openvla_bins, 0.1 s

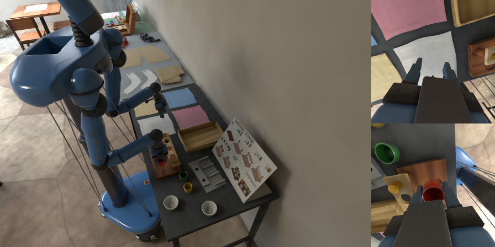R -150 232 1351, 3 74 67, -95 24 -22, 50. L -165 -73 1632, 17 75 64, -13 66 -74, 55. Base. Camera 2015, -3 -73 -68

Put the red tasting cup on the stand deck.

124 116 136 128 128 128 118 128 128 128 128 128 128 150 128 128 128
